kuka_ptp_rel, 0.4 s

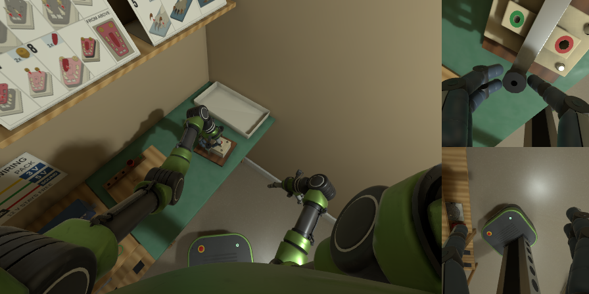R joints 40 -20 112 40 -93 83, 326 -332 107, 6 -4 -100, -54 -84 0, 126, tips 0 -75 146, 12 74 147, -12 74 147. L joints -18 31 55 31 -86 90, 612 11 132, 4 16 -99, -27 -95 -16, 32, tips 0 25 145, 12 -24 146, -12 -25 147. Torso joints 821. Base. Camera 101 -7 970, 50 -5 -86, -9 -100 0

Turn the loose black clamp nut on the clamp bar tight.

L: PTP_REL {A1 -1.92, A2 -3.71, A3 5.95, A4 -18.22, A5 17.48, A6 52.17}
L: GRIP(33.4)
